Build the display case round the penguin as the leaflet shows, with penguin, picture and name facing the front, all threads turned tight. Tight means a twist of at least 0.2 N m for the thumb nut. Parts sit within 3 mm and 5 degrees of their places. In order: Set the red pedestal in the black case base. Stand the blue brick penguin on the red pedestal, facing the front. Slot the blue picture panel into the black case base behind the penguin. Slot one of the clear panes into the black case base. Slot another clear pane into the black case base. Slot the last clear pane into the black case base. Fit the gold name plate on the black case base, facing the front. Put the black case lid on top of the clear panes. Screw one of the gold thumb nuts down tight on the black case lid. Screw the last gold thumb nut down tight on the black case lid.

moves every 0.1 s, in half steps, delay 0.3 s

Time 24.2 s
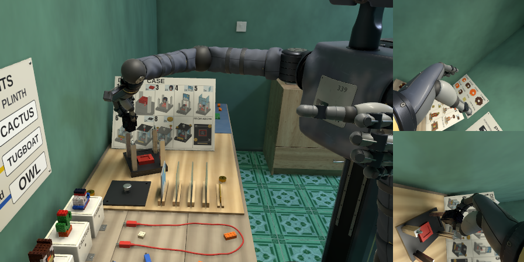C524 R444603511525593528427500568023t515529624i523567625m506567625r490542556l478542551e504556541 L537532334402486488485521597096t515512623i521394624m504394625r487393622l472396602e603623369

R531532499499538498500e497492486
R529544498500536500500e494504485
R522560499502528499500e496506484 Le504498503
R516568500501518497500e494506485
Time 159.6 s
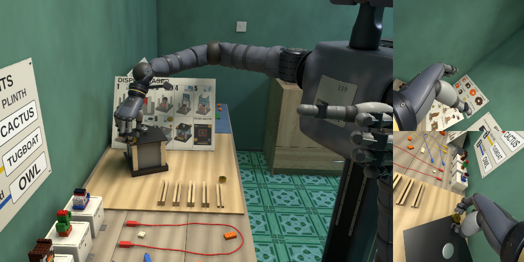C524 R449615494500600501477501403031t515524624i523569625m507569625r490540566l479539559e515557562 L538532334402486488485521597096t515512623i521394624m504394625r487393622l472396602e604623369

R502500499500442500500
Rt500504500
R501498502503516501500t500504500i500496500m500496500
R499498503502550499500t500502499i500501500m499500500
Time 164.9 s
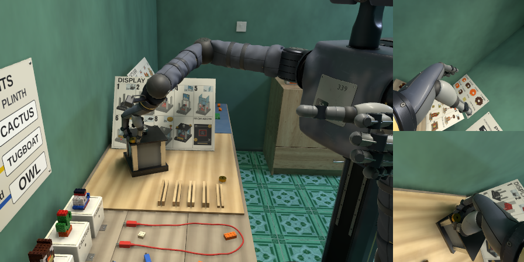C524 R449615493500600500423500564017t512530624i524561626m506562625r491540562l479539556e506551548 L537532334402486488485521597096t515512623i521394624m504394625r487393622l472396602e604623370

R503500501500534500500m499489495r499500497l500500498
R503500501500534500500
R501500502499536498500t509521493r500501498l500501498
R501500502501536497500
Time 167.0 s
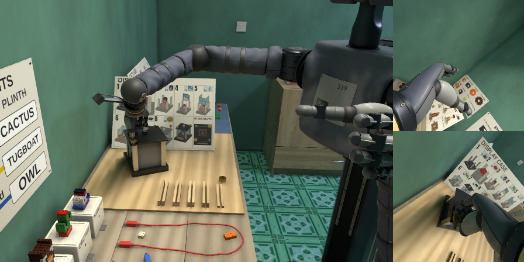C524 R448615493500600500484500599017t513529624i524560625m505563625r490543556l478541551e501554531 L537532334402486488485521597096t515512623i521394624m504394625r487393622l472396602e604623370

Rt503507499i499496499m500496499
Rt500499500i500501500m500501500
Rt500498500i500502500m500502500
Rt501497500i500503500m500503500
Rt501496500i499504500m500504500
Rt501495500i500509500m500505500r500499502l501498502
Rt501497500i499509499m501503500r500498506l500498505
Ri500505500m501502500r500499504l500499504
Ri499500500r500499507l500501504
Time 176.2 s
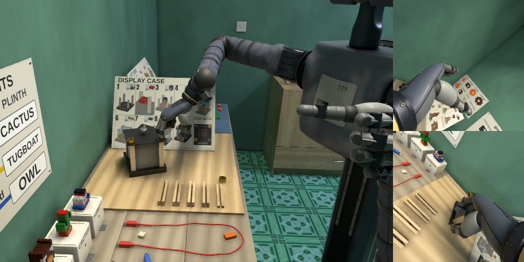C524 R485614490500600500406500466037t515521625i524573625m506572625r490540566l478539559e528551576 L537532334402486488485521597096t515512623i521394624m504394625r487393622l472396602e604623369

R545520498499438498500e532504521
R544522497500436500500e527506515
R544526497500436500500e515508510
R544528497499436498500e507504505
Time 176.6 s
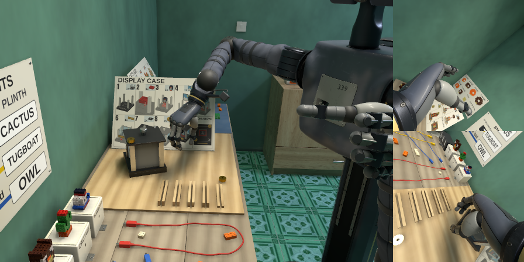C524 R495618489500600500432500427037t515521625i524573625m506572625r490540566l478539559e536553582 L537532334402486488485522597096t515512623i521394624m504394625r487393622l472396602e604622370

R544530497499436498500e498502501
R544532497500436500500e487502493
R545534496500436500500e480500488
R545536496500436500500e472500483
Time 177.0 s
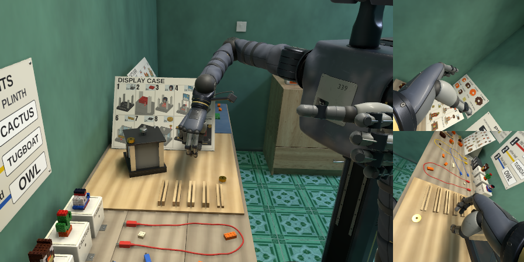C524 R504623488500600500472500404037t515521625i524573625m506572625r490540566l478539559e537554583 L537532334402486488485522597096t515512623i521394624m504394625r487393622l472396602e604622370

R545538496500436500500e468502479
R544538497500436500500e463502475
R544538497500436500500e459502468
R542536497500440500500e459506463
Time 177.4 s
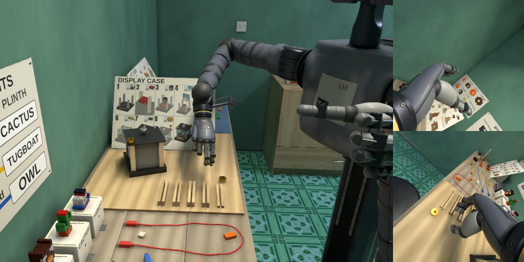C524 R514631488500600500519500402037t515521625i524573625m506572625r490540566l478539559e532554580 L537532334402486488485521597096t515512623i521394624m504394625r487393622l472396602e604623370

R538534498500446500500e463508466
R526524497500460500500e471506472
R517514498499476498500
R509506500500488500500
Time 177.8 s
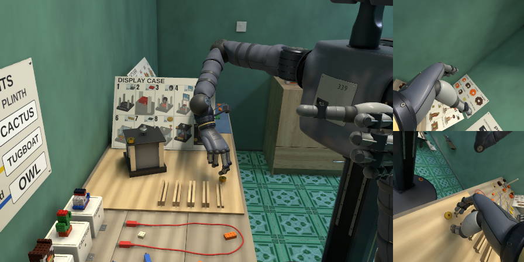C524 R523639487500600500559500419037t515521625i524573625m506572625r490540566l478539559e523556572 L537532334402486488485521597096t515512623i521394624m504394625r487393622l472396602e604623370

R503502501
hold
hold
R500512500
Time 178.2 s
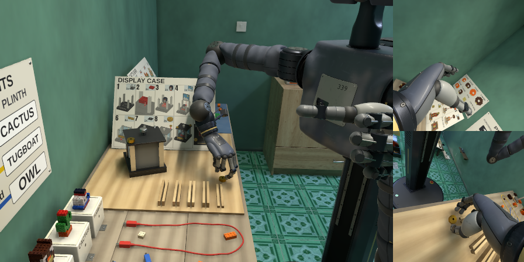C524 R525641487500600500569500427037t515521625i524573625m506572625r490540566l478539559e521556570 L537532334402486488485521597096t515512623i521394624m504394625r487393622l472396602e604623370

R500522500t500505500i500497500m500496500
R503528501t500506500i500489500m500490500
R503524501t500506500m500490500
R500516500t500505500i500495500m500495500
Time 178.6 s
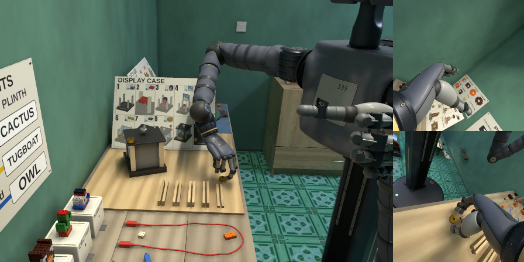C524 R525643487500600500568500427035t515522625i524572625m506572625r490540566l478539559e520557569 L537532334402486488485521597096t515512623i521394624m504394625r487393622l472396602e604623370

Rt500505500i500498500m500498500
Rt500501500
Rt500505498i499497499m500497499r500500499l501500499
Rt500510497i499495499m500494498r500500497l501500497
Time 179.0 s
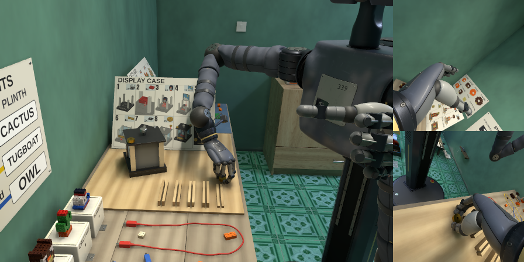C524 R525647487500600500568500427021t515528625i524563625m506564625r490540566l478539559e520558568 L537532334402486488485521597096t515512623i521394624m504394625r487393622l472396602e604623370

Rt500512496i499494498m500493497
Rt500509498i500496499m500495498r500500497
Rt500508498r500500497l500500498
R502498499l501500498
R500492500r500500497l501501498
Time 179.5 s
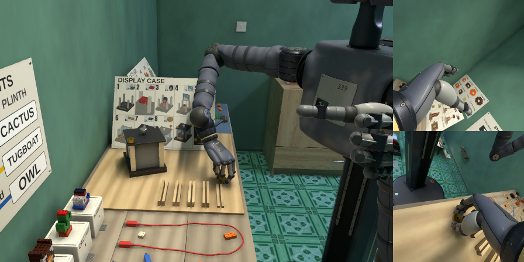C524 R525647487500600500568500427018t515529624i523561625m506563625r490540563l479539557e520558568 L537532334402486488485521597096t515512623i521394624m504394625r487393622l472396602e604623370

R500482500r500500497l500501498
R500466500
R500454500r500501498l500500498
R501460502
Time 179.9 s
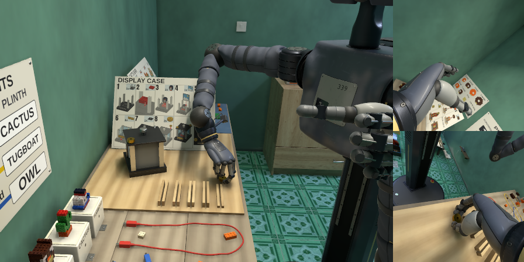C524 R525646487500600500568500427018t515529624i524561625m506563625r490540560l479540554e520558569 L537532334402486488485521597096t515512623i521394624m504394625r487393622l472396602e604623370

R500474500
R500488500r499501499l500501499
R500496500
hold
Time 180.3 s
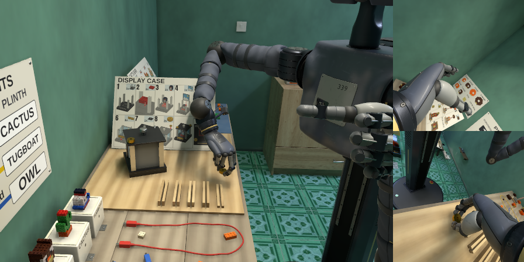C524 R525638487500600500568500427018t515529624i524561625m506563625r490541558l479540552e523556571 L537532334402486488485521597096t515512623i521394624m504394625r487393622l472396602e604623370

Rr500501499l500501499
B500500499
B500500489
B500500471
R499500503499502498500 L497500504 B500500454
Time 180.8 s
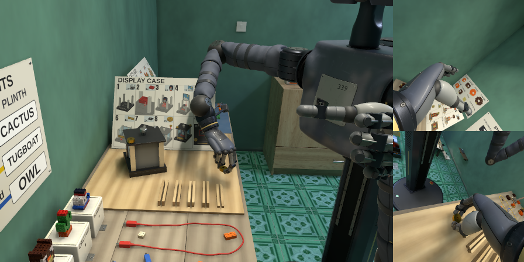C524 R525637487500600500568500427018t515529624i524561625m506563625r490542556l478542551e523556572 L537532334402486488485521597096t515512623i521394624m504394625r487393622l472396602e604623370

B500500444
B500500444
B500500452
B500500469
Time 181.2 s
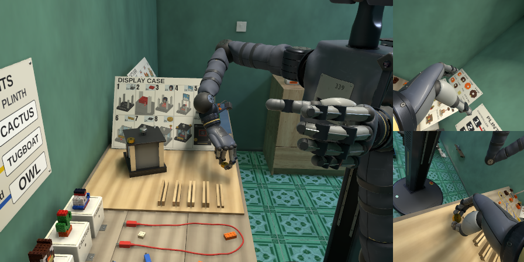C524 R528637498501600500559499419018t515529624i524561625m506563625r490542556l478542551e536556582 L522533345401486500497521598096t515512623i521394624m504394625r487393622l472396602e592623373

hold
R500498496 L502500495
hold
L502500499
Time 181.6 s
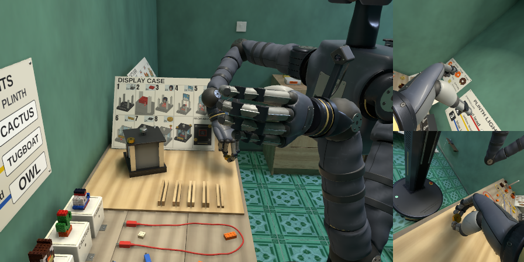C524 R531637507501600499550499413018t515529624i524561625m506563625r490542556l478542551e548556590 L510532356402486510506522597096t515512623i521394624m504394625r487393622l472396602e583623376

hold
R501500502
hold
hold
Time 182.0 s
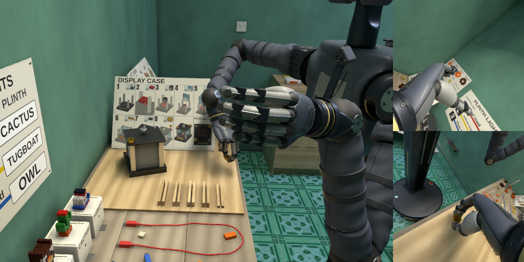C524 R531637506501600500550499414018t515529624i524561625m506563625r490542556l478542551e547556590 L511532355401486509506521597096t515512623i521394624m504394625r487393622l472396602e583623376

R496490500
R489480504
R466470509
R445466516500498500500
R425462521
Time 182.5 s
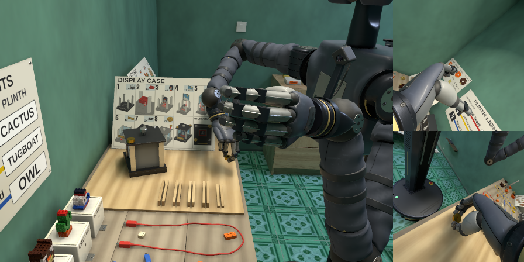C524 R531635507501600500551499414018t515529624i524561625m506563625r490542556l478542551e547555590 L511532355401486509506521597096t515512623i521394624m504394625r487393622l472396602e583623376

R411462524500498500500
R404462525500496500500e470486478
R404462525e465482474
R404462525503498501500e463482470
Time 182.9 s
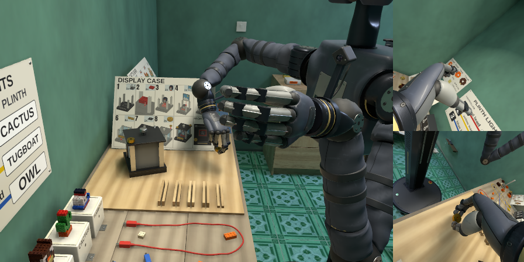C524 R518628510501600499551499414018t515529624i524561625m506563625r490542556l478542551e545554589 L511532355401486509506521597096t515512623i521394624m504394625r487393622l472396602e583623376

R405464527503498501500
R404464528501496502500t500509498m500494498r500501499
R404466528t500510497i499496499m499493497
R405466527t500512497
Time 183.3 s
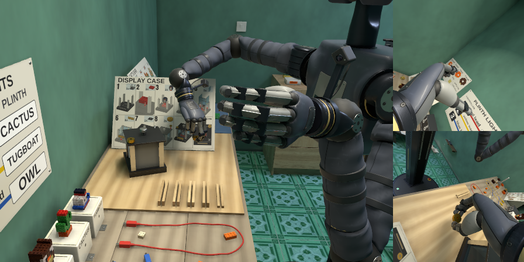C524 R497620516501600500553499415018t515529624i524561625m506563625r490542556l478542551e537550582 L511532355401486509506521597096t515512623i521394624m504394625r487393622l472396602e583623376

R409466525500498500500e449490441
R417474523
R430484518503498501500
R457498512
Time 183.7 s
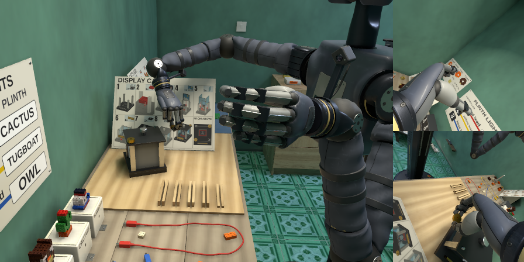C524 R476612522500600499555499416018t515529624i524561625m506562625r490543556l478542551e527549572 L511532355401486509506521597096t515512623i521394624m504394625r487393622l472396602e583623376

R479508507
R491508505501500502500t500509498
R496504502t500507498i500497499m500495498
hold
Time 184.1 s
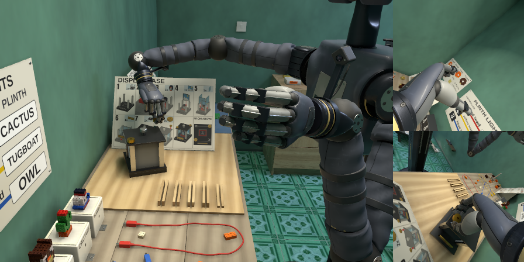C524 R464610526501600500556499417018t515529624i524561625m506562625r490543556l478542551e521551562 L510533355401486509506521597096t515512623i521394624m504394625r487393622l472396602e583623376

hold
R500500500
hold
hold
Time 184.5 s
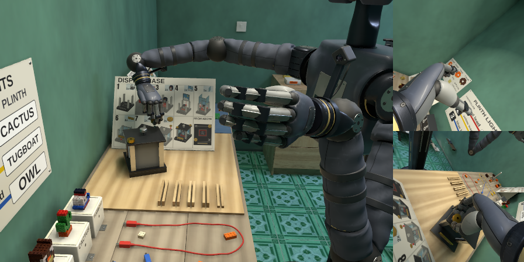C524 R463611526500600500556500417018t515529624i524561625m506562625r490543556l478542551e520551562 L511532355401486509506521597096t515512623i521394624m504394625r487393622l472396602e583623376

R500500500
R500504500
R502510499500498500500
R503512501
R503510501
R500510500
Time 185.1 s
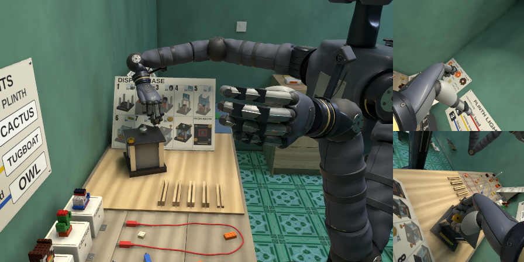C524 R463611526500600500556500417018t515529624i524561625m506562625r490543556l478542551e520551562 L511532355401486509506521597096t515512623i521394624m504394625r487393622l472396602e583623376

R500510500
R500508500
hold
R500500500t500510498i499497499m500494498
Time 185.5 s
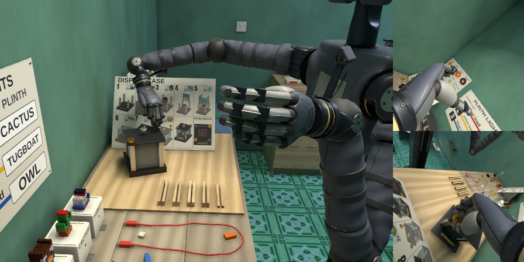C524 R463614526500600500557500417018t515529624i524561625m506562625r490543556l478542551e520553562 L511532355401486509506521597096t515512623i521394624m504394625r487393622l472396602e583623376

hold
hold
hold
hold
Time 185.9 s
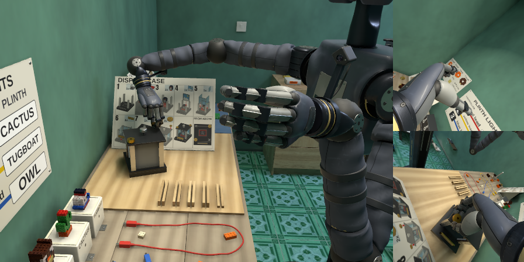C524 R463614526500600500556500417018t515529624i524561625m506562625r490543556l478542551e520553562 L511532355401486509506521597096t515512623i521394624m504394625r487393622l472396602e583623376

hold
R498500501500514500500t500507498i499498499m500495498
R498502501500532500500
R498502501501560502500
R498502501501586502500t500509498i500497500m500494498e559488577
R498500501498600501500t500510498i500496500m500493498
R499502503498600501500t500511497i499495499
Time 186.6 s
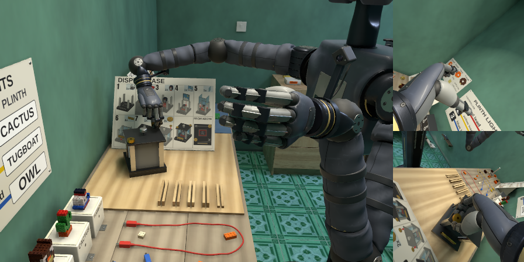C524 R463614526500600500542500409018t515529624i523561625m506562625r490543556l478542551e524552568 L511532355401486509506521597096t515512623i521394624m504394625r487393622l472396602e583623376

R499502503498594501500m500492497e557478553
R499502503498588501500t500508498i499496499m500494498
R499502503500580500500t500507499
R499502503500570500500i500497499m500493497
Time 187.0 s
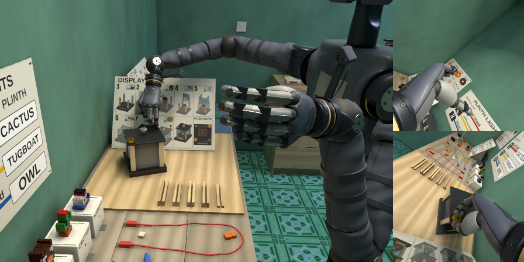C524 R463614526500600501473501404017t515530624i524561625m506563625r490543556l478542551e538549583 L511532355402485509506522597096t515512623i521394624m504394625r487393622l472396602e583623376

R499502503500566500500t500506499m500494498
R499502503500564500500t500505498i500498499m500495498e512502509
R501502502500566500500t500503499i499499500m499496499r500500501l500499501
R502502504500568500500r500499502l501499502
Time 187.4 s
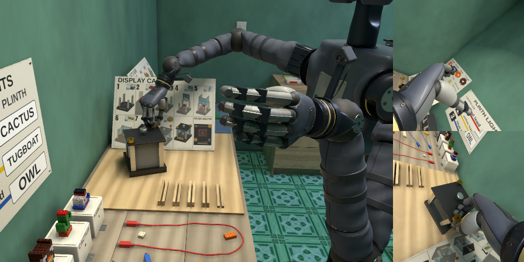C524 R463614526500600500426500433018t515529624i524561625m507563625r490543556l478542551e543544586 L511532355401486509506521597096t515512623i521394624m504394625r487393622l472396602e583623376

R499502503502576499500t501505499i499497499m499493497r500499503
R499502503502584499500t501508498i499495498r500500501
R501502502502592499500r500501499l500501499
R501502502500598500500t500510497m500492497e447488449
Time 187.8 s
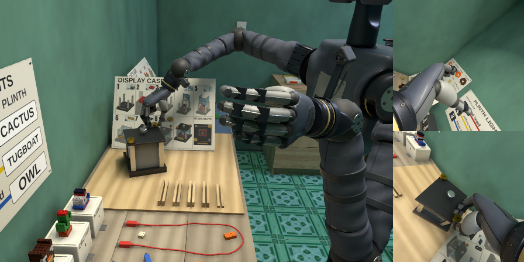C524 R463614526500600499403500476019t515529624i524562626m506564626r490542557l478541552e542545586 L511532355401486509506521597096t515512623i521394624m504394625r487393622l472396602e583622376

R501502502500602500500i499495498
R501500502502602499500r499500499
R501500502502602499500t499507499i500497500m500494498e441498425
R504500503502602499500e445496421
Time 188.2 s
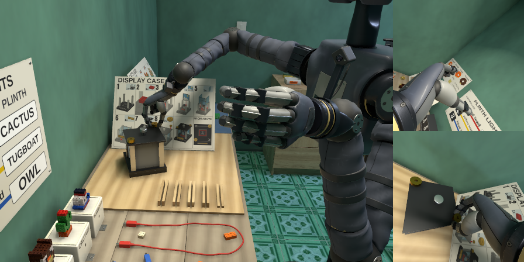C524 R463614526500600499410500543018t516529624i524561625m506563625r490543557l478542551e531543576 L510533355401486509506521598096t515512623i521394624m504394625r487393622l472396602e583623375

R503500501500596500500e455496427
R503502501500588500500t499507498i499498499m499495498
R503502501501562497500t500503499i500499499m500498499
R503504501501532497500t500499500i500501500m500501500
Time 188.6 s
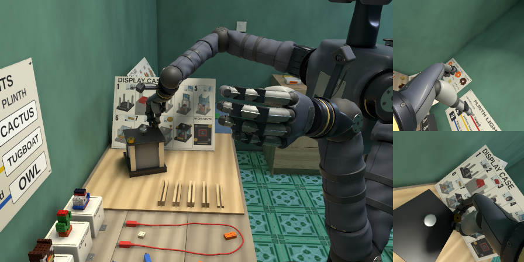C524 R463614526499600500464500593018t515529624i524561625m507562625r489543556l478542551e520542560 L510532355401486509506521597096t515512623i521394624m504394625r487393622l472396602e583623376

R503504501500492500500t500498500i500502500m500502500
R503502501500458500500t500497500i500503500m500503500
R500500500500426500500t500496500i500504500m500504500e528480546
R498500501498404501500t499496500i500506500m500505500r500499502l501498502
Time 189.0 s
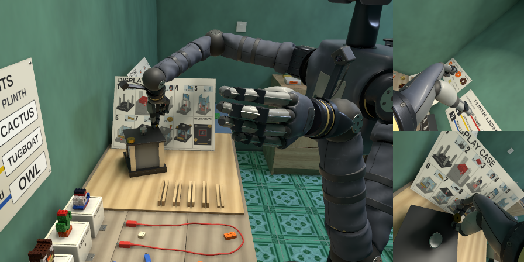C524 R463615526500600500501500600020t515527624i524562625m507563625r489543556l478542551e518544555 L510533355401486509506521597096t515512623i521394624m504394625r487393622l472396602e583623376

R500498500498392501500t499496500r500498506l500499502
R500498500500390500500r500500505l501498506e558498580
R500500500501390502500t499500500r500499503l500500504
R500500500498390501500t500502500r500500502l500499502e568506574
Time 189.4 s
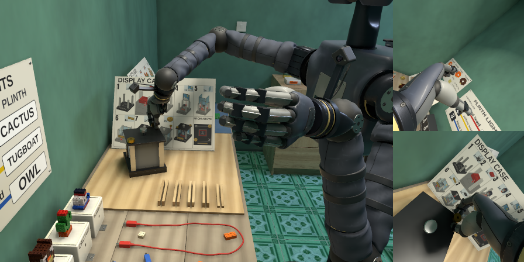C524 R463615526500600500446500584029t515524624i524568625m506568625r490542557l478541552e525542568 L511533355401486509506521598096t515512623i521394624m504394625r487393622l472396602e583623375

R502498499498396501500r500500502l500500502
R500498500498404501500i499501500r500500502
R498500501498412501500r500500502
R498500501498422501500r500500502l501500501e524500519
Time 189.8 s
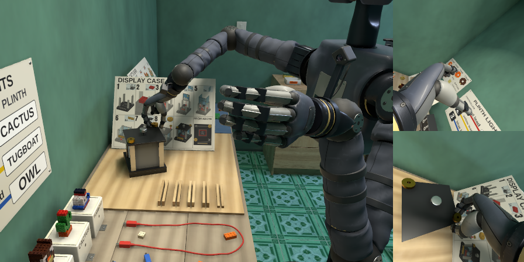C524 R463615526501600500402501519031t515523624i524569625m506569625r490541562l478540556e538543582 L511532355402486509506522597096t515512623i521394624m504394625r487393622l472396602e583623376

R498500501498430501500
R498498501498434501500r500499501l500500501
R498498501498434501500i501500500l500499501e500536504
R498500501500432500500r500499501
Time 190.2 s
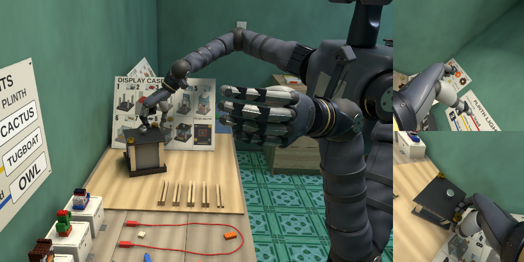C524 R463615526501600501409501458031t515524624i523570625m506569625r490541565l479540558e543544587 L511532355401486509506522597096t515512623i521394624m504394625r487393622l472396602e583623376

R501502502500426500500e480540488
R499498498499414503500
R499500498500404500500
R499498498500398500500
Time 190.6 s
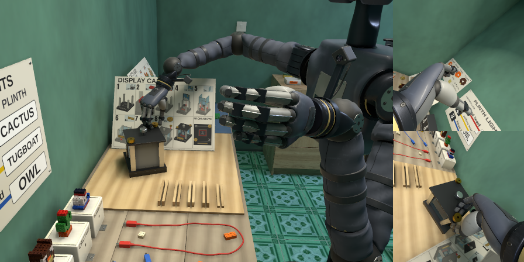C524 R463615526501600501440501420031t515524624i524570625m506569625r490540566l478539560e541551586 L511532355401486509506522597096t515512623i521394624m504394625r487393622l472396602e583622376

R499500498500396500500
R500500500500400500500
R502500499500416500500t500505500i500496500m500496500e444502423
R502500499502448499500
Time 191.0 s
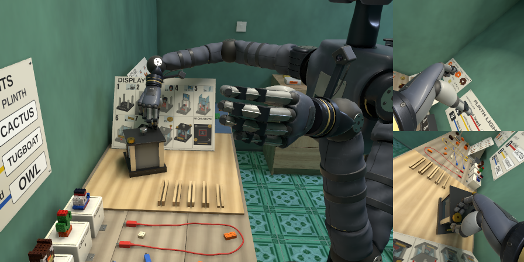C524 R463615526500600500507500400031t515524624i524570625m506569625r490540566l478539560e529557574 L511532355401486509506521597096t515512623i521394624m504394625r487393622l472396602e583622376

R500498500503476501500t500505500i500496500m500496500
R501500502503492501500t500499500i500496500m500496500
Rt500503499i499500500m499500500
Rt500507498i499499499m500499499r500501498l501501498
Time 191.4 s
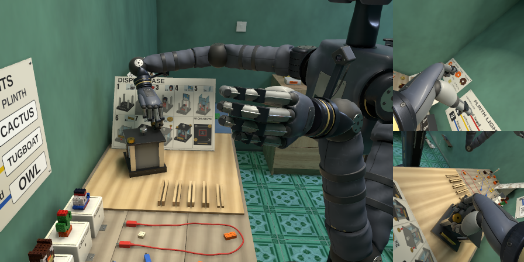C524 R463615526500600499554499416024t515527625i524567625m506566625r490540566l478539560e521557563 L510532355401486509506521597096t515512623i521394624m504394625r487393622l472396602e583622376

Rt501509498i499499499m500498499r500500497
R500498500500504500500t500505499i500499500m500499500l501500497
R500498500502518499500r500500497l500500497
R500498500502540499500m500498499r500500497
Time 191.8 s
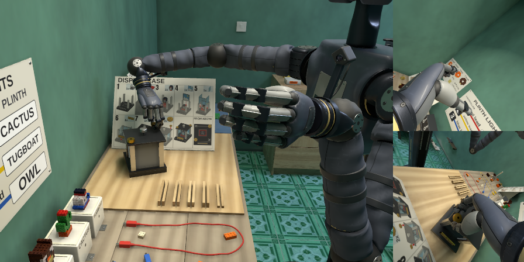C524 R463615526500600500556500417020t515529624i523564624m506565625r490540564l479539558e521557563 L510532355401486509506521597096t515512623i521394624m504394625r487393622l472396602e583622376

R500498500500572500500t501506499i500498500m500497499r500500497l500500498e546492566
R502498499500596500500i500497499m500497499r500500497l501501498
R503498501500606500500t502508498i499496499l501501498
R503498501499606503500t503509498m500497499r500501497l500501498
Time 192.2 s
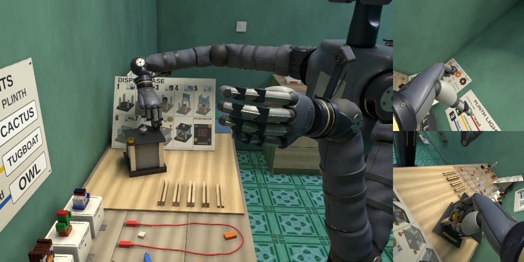C524 R463615526500600501529501404020t514530624i524565625m506564624r490540561l479539555e526556570 L510533355401486509506521597096t515512623i521394624m504394625r487393622l472396602e583623376

R504498498499596503500t503510498i499495499l500501498e559478554 Le498500501
R502498499499586503500t503511497m500496498
R501498497498578501500r500501499l500501499
R501498497498574501500t504512497i499493498m500495499r500501499l500501499
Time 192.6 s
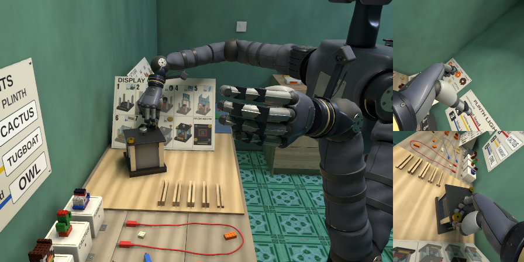C524 R463615526501600501456501410018t514531624i523565625m506564624r490541558l478541552e539553584 L511532355401486509506522597096t515512623i521394624m504394625r487393622l472396602e583623376

R501498497501572502500
R501498497501570502500r500501499
R501498497501576502500
R501498497501586502500
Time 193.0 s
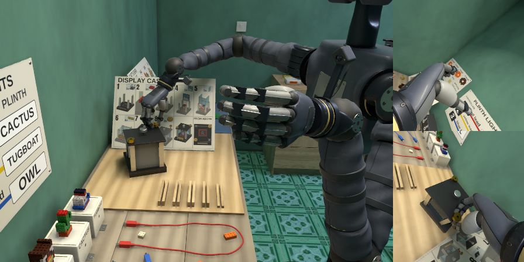C524 R463615526501600500415501447018t514531624i523564625m506563625r490542557l478542551e544550588 L511532355401486509506522597096t515512623i521394624m504394625r487393622l472396602e583623376

R499498498503596501500
R499498498502604499500
R499498498501608502500
R497498499503608501500
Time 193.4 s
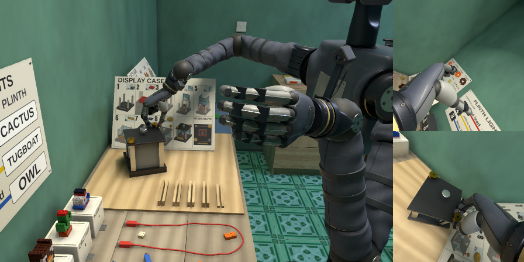C524 R463615526501600500400501507018t515531624i523564625m506563625r490542556l478542551e540550585 L511532355401486509506522597096t515512623i521394624m504394625r487393622l472396602e583623376

R497498499503608501500e434490422
R497498499503610501500t504511497r500501499
R497498499504606500500m500497499
R498498501502596499500t503510498i499495499e455508427
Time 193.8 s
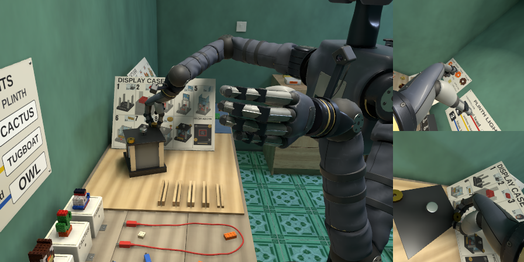C524 R463615526500600499434501575018t515531624i523564625m506562625r490542556l478542551e527550571 L511532355401486509506521598096t515512623i521394624m504394625r487393622l472396602e583623376

R498498501502570499500t501504499i500498499m500499499e470494446
R498498501502538499500t500499500i500501500m500501500r500499500 Le504500500
R499498503502500499500t500498500i500502500m500502500e499480494
R499498503500464500500t501497500i500503500m500503500e509472516
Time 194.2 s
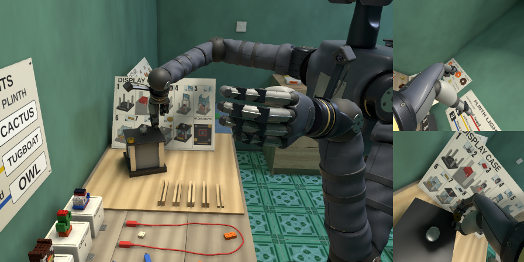C524 R463615526500600500495500600018t514530625i523564625m506563625r490543556l478542551e518550557 L510532355401486509506521597096t515512623i521394624m504394625r487393622l472396602e584622376

R499498503500432500500t501497500i500504500m500504500
R501500502500410500500t501496500m500504500r500500503l500499501
R501500502500398500500m500503500r500499503l501498505
R501500502500396500500m500502500r500498507l500499504
